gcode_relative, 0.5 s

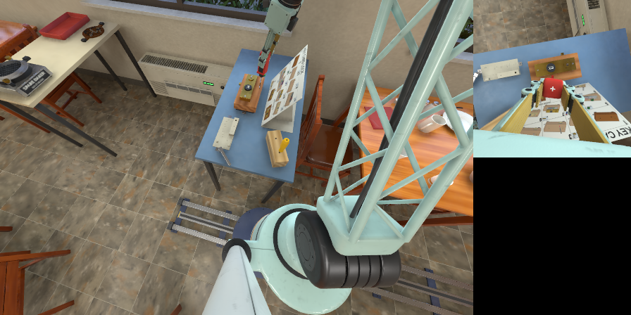R 819 123 299, 13 18 -97, 86 -51 2, 41. Base. Camera 41 214 792, 43 3 -90, 6 -100 0

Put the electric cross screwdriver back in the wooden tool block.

G91 G1 X-110.7 Y-34.0 Z0.6 A-0.1 B0.0 C14.6 S31.4
